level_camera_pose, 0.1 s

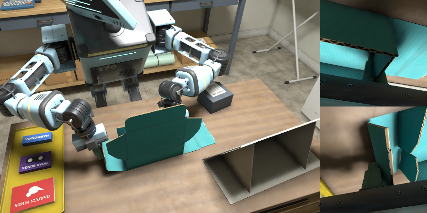R -217 768 553, 21 97 -8, 92 -17 34, 0. L 70 797 658, 13 92 -36, 94 0 34, 2. Base. Camera 815, 0 68 73, 100 -1 0
R446692388521597492592483534000 L517699415513592464594500534002 B500500500

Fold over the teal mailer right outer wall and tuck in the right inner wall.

R452689390540591492586466538000 L517701414513592464594500533000
